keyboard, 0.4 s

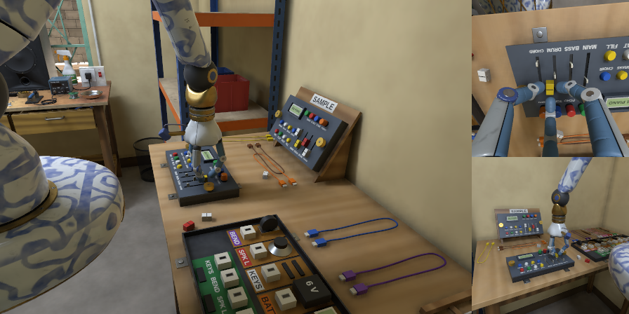R -76 376 686, 0 100 1, 27 -1 96, 21, tips 0 -19 147, 16 9 147, -16 9 147. Base. Camera 426, 1 43 90, 100 -1 0

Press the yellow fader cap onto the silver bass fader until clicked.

> f8 x4 thumb 0 3 0 index -3 -2 0 middle 3 -2 0
